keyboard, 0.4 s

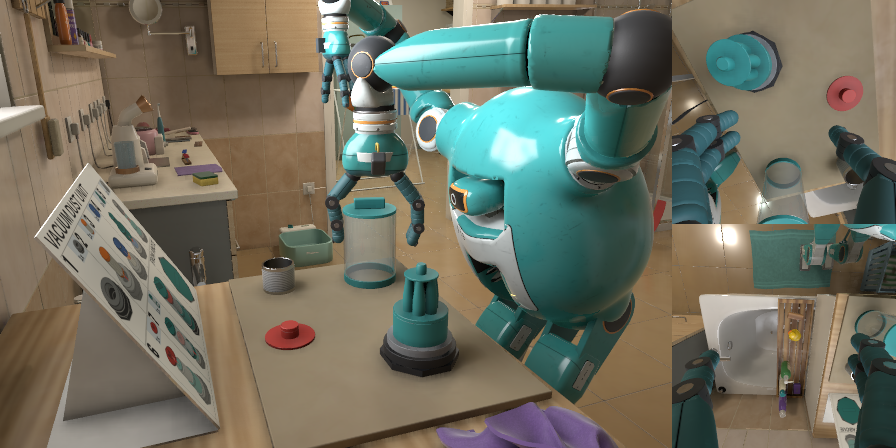R 1 81 1240, 0 100 0, 40 0 -92, 126, tips 0 -75 146, 12 74 147, -12 74 147. L 51 239 719, 0 100 0, -100 0 7, 90, tips 0 54 145, 12 -53 147, -12 -53 147. Base. Camera 417, -1 30 95, 100 3 0

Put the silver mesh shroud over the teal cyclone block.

L> a60 f16 w65
